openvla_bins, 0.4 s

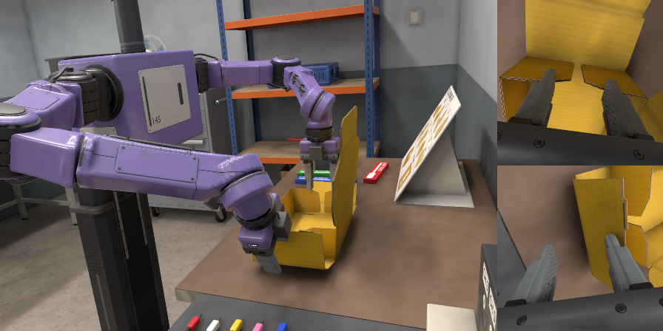R 51 159 761, 29 64 71, 27 -77 58, 55. L 192 51 1073, 10 96 27, 92 1 -39, 53. Base. Camera 443, -9 -96 -27

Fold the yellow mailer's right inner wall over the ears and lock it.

142 106 160 130 128 127 149 127 128 128 128 128 128 149 128 128 128
